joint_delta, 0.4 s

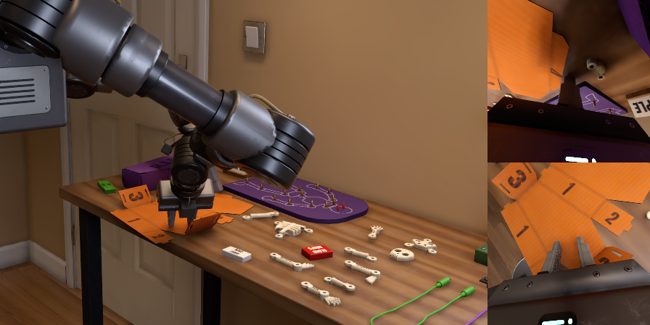R joints 56 27 -91 106 -37 -33 -104, 450 -7 817, 25 55 -80, 91 -41 0, 30. L joints 57 19 -58 56 -64 -23 49, 656 144 815, 24 -34 -91, 84 54 2, 0. Torso joints 788. Base. Camera -294 -1142 1328, 60 75 -27, 79 -62 3

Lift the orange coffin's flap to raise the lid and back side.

R495494495485500502496500 L503501508510474507518500 T499 B500500500
